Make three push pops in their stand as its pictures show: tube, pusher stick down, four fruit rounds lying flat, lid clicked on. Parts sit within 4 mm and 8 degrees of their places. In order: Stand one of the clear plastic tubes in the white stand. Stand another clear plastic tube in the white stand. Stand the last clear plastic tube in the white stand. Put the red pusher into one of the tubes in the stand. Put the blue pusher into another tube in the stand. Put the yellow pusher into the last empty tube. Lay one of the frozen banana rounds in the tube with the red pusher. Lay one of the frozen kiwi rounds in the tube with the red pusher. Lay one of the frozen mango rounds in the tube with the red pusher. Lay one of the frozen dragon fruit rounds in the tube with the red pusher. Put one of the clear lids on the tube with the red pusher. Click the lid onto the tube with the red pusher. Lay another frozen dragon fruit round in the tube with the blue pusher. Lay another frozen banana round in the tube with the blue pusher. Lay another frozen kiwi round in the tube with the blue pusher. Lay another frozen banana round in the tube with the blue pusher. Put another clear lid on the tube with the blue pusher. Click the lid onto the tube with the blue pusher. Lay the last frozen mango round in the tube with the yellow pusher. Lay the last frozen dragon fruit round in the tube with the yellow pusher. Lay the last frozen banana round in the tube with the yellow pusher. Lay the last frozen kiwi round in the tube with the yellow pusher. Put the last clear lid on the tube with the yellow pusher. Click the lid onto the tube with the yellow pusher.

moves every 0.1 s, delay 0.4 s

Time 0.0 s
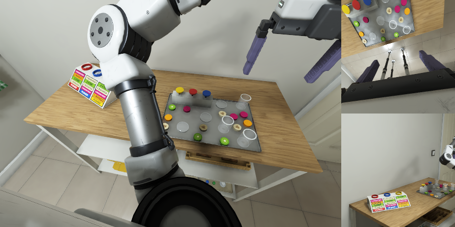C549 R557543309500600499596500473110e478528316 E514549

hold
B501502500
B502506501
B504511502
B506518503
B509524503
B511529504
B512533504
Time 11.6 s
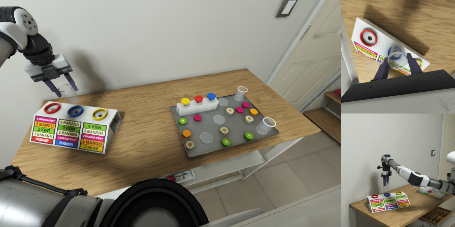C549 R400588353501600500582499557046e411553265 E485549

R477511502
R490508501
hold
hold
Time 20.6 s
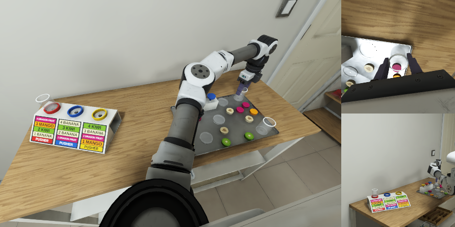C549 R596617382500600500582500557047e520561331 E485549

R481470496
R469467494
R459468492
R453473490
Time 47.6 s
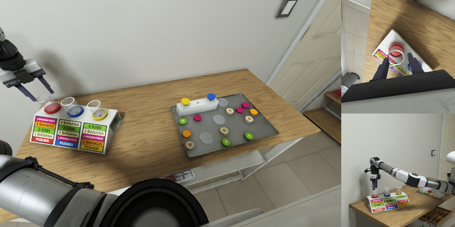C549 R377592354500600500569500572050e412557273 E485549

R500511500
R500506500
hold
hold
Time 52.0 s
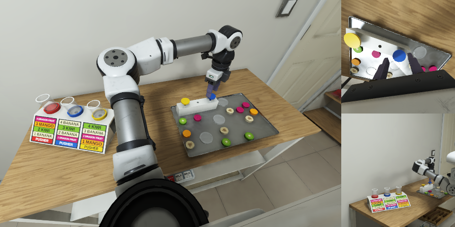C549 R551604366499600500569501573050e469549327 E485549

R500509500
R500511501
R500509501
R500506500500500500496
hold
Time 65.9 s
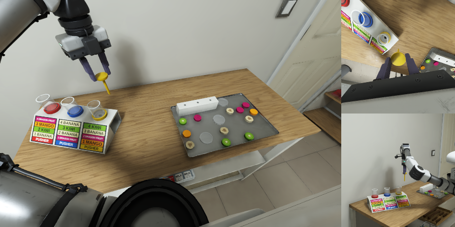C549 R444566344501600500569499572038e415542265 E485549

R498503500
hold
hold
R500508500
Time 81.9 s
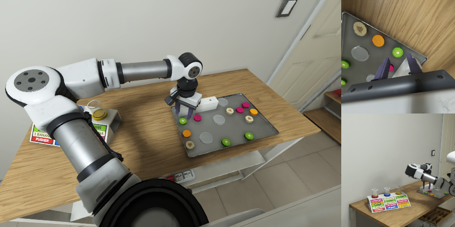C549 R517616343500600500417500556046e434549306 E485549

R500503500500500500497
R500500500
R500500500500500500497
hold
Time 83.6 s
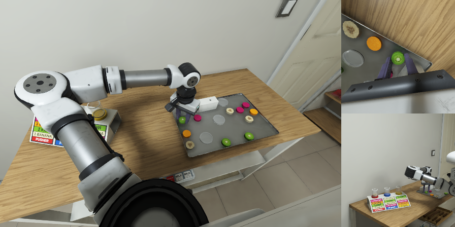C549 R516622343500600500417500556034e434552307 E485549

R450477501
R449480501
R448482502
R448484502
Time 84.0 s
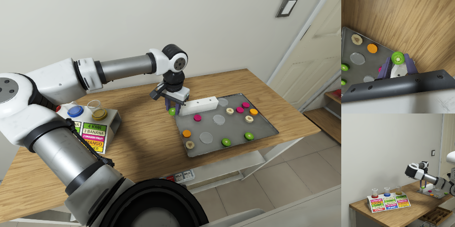C549 R503608344500600500417500556034e426547295 E485549

R447485502
R447486501
R447487501
R447488502
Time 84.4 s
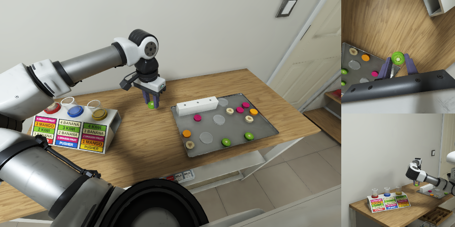C549 R481599346500600500417500556034e418547281 E485549

R446488502
R446489502
R446490502
R446491502
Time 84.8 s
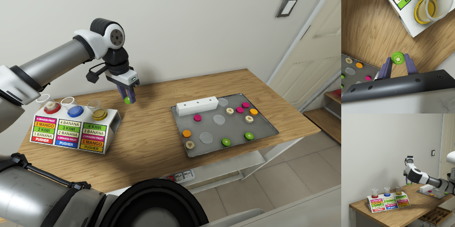C549 R459593347500600500417500556034e413549270 E485549

R446492502
R446493501
R446494501
R445495502
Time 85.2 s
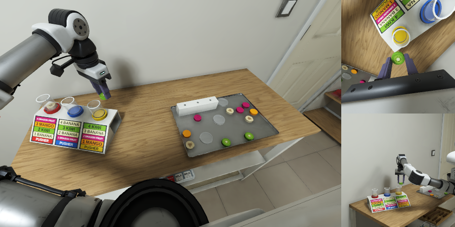C549 R440589348501600500417500556034e411550263 E485549

R446497502
R446498502
R446500502
R448503503
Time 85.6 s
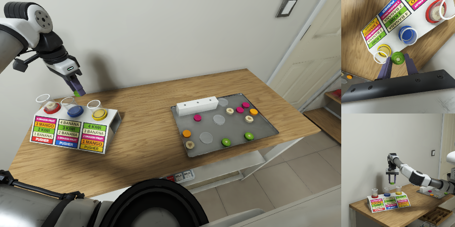C549 R417585350501600500417500556034e411551262 E485549

R453508502
R466511502
R480513502
R491509502
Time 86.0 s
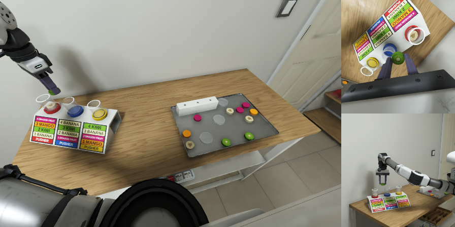C549 R391584351501600500417501556034e411551266 E485549

hold
hold
hold
hold
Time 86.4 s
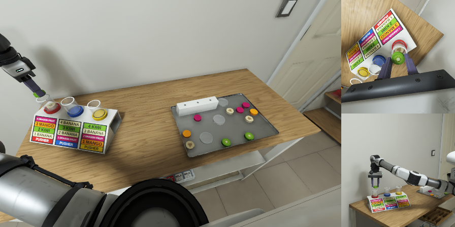C549 R376588352501600500417501556034e412554272 E485549

R500504500
R501508500
R500510500
R500509500500500500512
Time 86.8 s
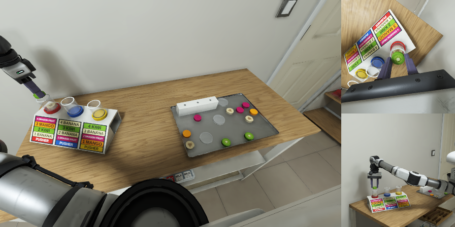C549 R375589352500600500417500556034e412554273 E485549

R500506499
hold
hold
hold
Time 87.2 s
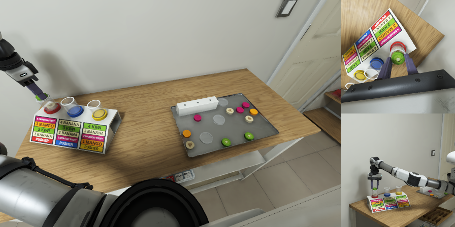C549 R375592352500600500417500556034e412555272 E485549

hold
R502490500
R507480499500500500497
R522475497500502500500
R537478494500503500500
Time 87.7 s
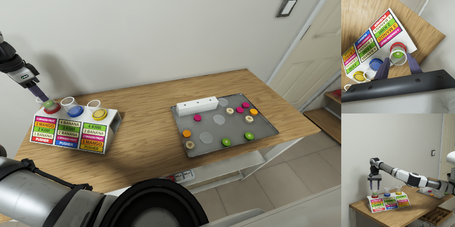C549 R376593352500600500417500556046e411556271 E485549

R548485493500503500500
R553493492499503499497
R555499492499503499500
R556503491500503499500e496503484
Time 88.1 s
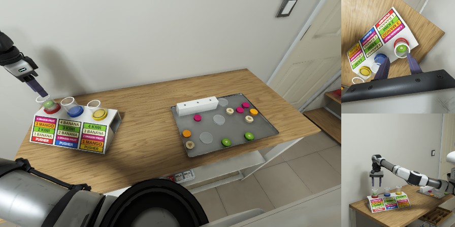C549 R382586351500600500418499558046e412553270 E485549

R556506491500503499500
R555507492500504499500
R555509492500504499500
R555510492500503499500
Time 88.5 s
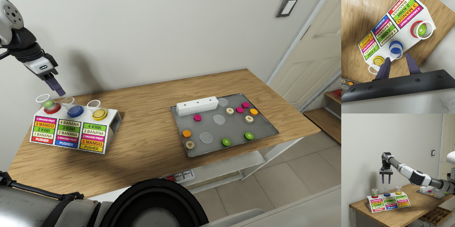C549 R403583347499600500421499561041e411550261 E485549

R555512492499503499500
R555513493499503499500
R555513493500503499500
R555513492500504499500
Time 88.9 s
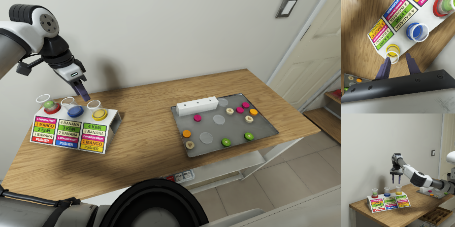C549 R426586343499600501424499565041e410551257 E485549

R554514492500504500500
R554516493500503500500
R553516493500503499500
R553516492500503499500
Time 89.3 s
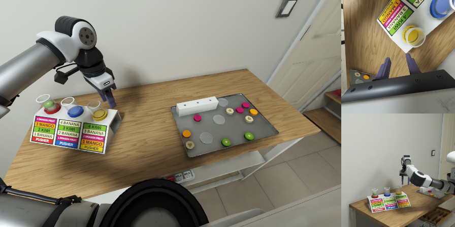C549 R446591339500600500427500568041e410551258 E485549

R552517492500503499500
R552518492500504499500
R552519493500504499500
R552520493500503500500
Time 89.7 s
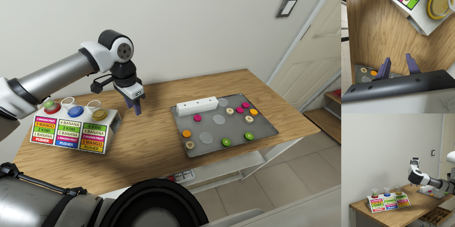C549 R471598335500600500431500572041e412550266 E485549

R551522493500503500500
R550523493500503499500
R546525493500503499500
R541525494500503499500
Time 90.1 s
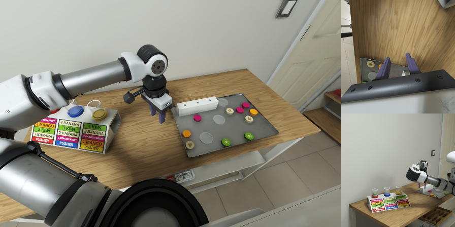C549 R493605331500600500434500575041e416548278 E485549

R529523496
R517519498500501500500
R507511499
hold
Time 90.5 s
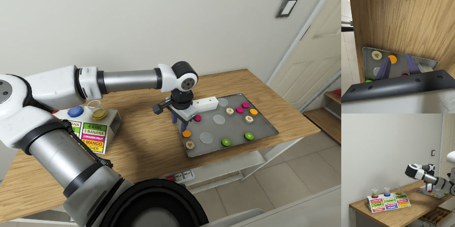C549 R511614328500600500437500578041e426547295 E485549

hold
hold
R501504500501500499497
R501509500
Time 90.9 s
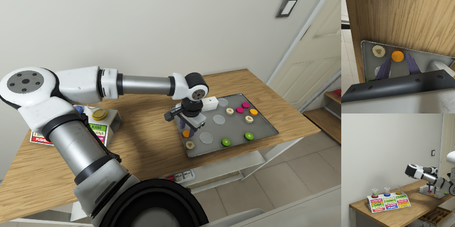C549 R519622326499600499439500579041e432549304 E485549

R501511500500500500500
R500510500
R500506500500500500497
hold
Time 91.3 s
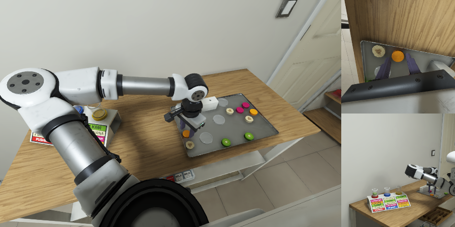C549 R519622326500600500439500579041e432549304 E485549

R500500500500500500497
hold
R500500500500500500497
hold
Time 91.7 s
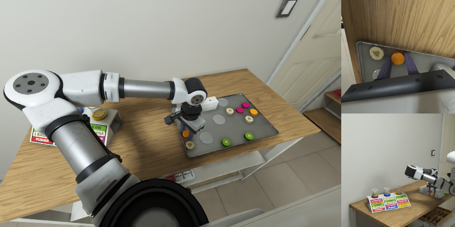C549 R520626326500600500439500579035e432551305 E485549

R500500500500500500497
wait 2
R499490500
R497478500
R486468502
R473464504e479504475
R461465506e472517471
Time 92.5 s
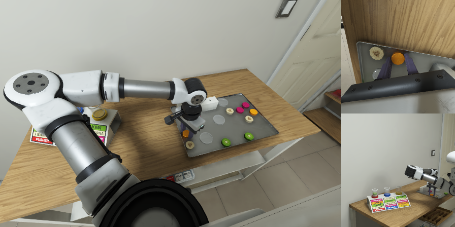C549 R520626326500600500439500579035e432551305 E485549

R454470507e472515466
R450474507e476507462
R449477507e481497459
R448480507e484497460
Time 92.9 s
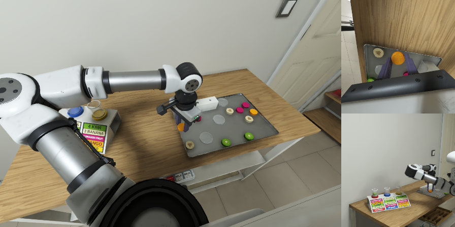C549 R512612328500600500439500579035e428548298 E485549

R447482508e487500464
R446483508
R446484508
R446486508
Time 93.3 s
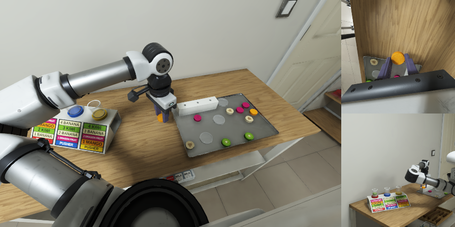C549 R492602331501600500439500579035e417552282 E485549

R446487508e496498477
R446488508e498495479
R446489508e499495483
R445490508500500501500e502488484
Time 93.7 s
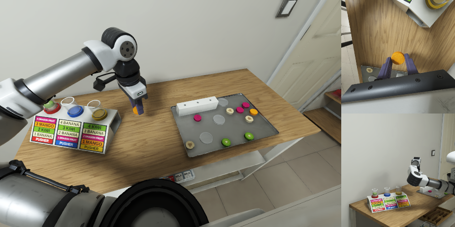C549 R469595335501600500439500579035e411553268 E485549

R445490508e503487488
R445490508500500501500e501494494
R445492509
R445494509
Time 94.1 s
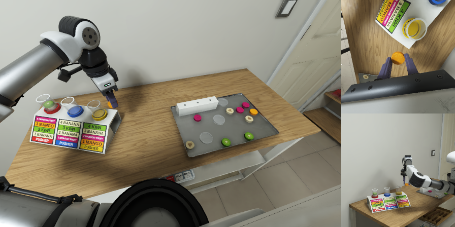C549 R446590340501600500439500579035e410553259 E485549

R445494508
R445495509
R445497509
R445498509
